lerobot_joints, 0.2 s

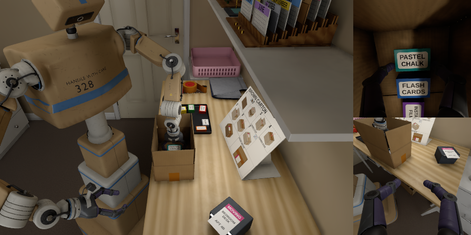R joints 25 54 -33 86 -54 20 119, 415 -248 168, 30 81 -50, 94 -35 0, 50, tips 0 -33 146, 0 33 146. L joints 79 1 -128 70 -61 5 16, 353 179 30, -11 17 -98, 83 56 0, 82, tips 0 51 146, 0 -47 147. Torso joints 619. Base. Camera 854 -513 872, -46 66 -60, 83 56 -2
{"right_j1.pos": 24.6, "right_j2.pos": 53.7, "right_j3.pos": -32.9, "right_j4.pos": 86.0, "right_j5.pos": -54.2, "right_j6.pos": 20.2, "right_j7.pos": 118.9, "right_grip.pos": 39, "right_thumb_x.pos": 0.0, "right_thumb_y.pos": -33.4, "right_thumb_z.pos": 145.9, "right_index_x.pos": 0.0, "right_index_y.pos": 33.0, "right_index_z.pos": 146.4, "left_j1.pos": 78.7, "left_j2.pos": 1.2, "left_j3.pos": -127.9, "left_j4.pos": 69.6, "left_j5.pos": -61.4, "left_j6.pos": 4.7, "left_j7.pos": 16.5, "left_grip.pos": 65, "left_thumb_x.pos": 0.0, "left_thumb_y.pos": 50.8, "left_thumb_z.pos": 146.3, "left_index_x.pos": 0.0, "left_index_y.pos": -47.3, "left_index_z.pos": 146.9, "t1.pos": 618.6, "forward.pos": 0.0, "left.pos": 0.0, "turn_left.pos": 0.0}

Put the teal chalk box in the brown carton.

{"right_j1.pos": 24.6, "right_j2.pos": 53.7, "right_j3.pos": -32.9, "right_j4.pos": 86.0, "right_j5.pos": -54.2, "right_j6.pos": 20.2, "right_j7.pos": 118.9, "right_grip.pos": 39, "right_thumb_x.pos": 0.0, "right_thumb_y.pos": -34.1, "right_thumb_z.pos": 145.7, "right_index_x.pos": 0.0, "right_index_y.pos": 32.6, "right_index_z.pos": 146.6, "left_j1.pos": 78.7, "left_j2.pos": 1.2, "left_j3.pos": -127.9, "left_j4.pos": 69.6, "left_j5.pos": -61.4, "left_j6.pos": 4.7, "left_j7.pos": 16.5, "left_grip.pos": 72, "left_thumb_x.pos": 0.0, "left_thumb_y.pos": 54.2, "left_thumb_z.pos": 146.2, "left_index_x.pos": 0.0, "left_index_y.pos": -53.6, "left_index_z.pos": 146.8, "t1.pos": 618.6, "forward.pos": 0.0, "left.pos": 0.0, "turn_left.pos": 0.0}
